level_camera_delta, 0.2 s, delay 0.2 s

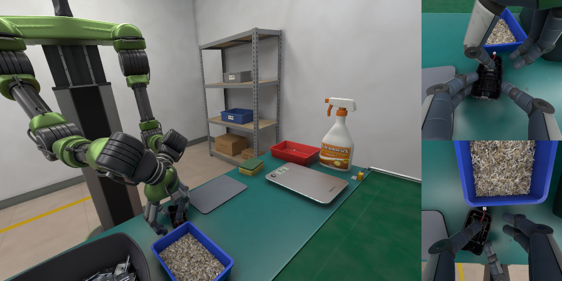R -141 360 403, 2 100 1, -73 2 -69, 35, tips 0 -26 145, 12 26 147, -12 26 147. L -145 366 456, 32 67 -67, -91 0 -42, 38, tips 0 22 143, 12 -31 147, -12 -35 147. Camera 390, -3 33 94, 100 9 0

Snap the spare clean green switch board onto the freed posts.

R499504500499500502504t500496502i500500500m500500500 L500502500500500501485t500488496i500511498m500514498
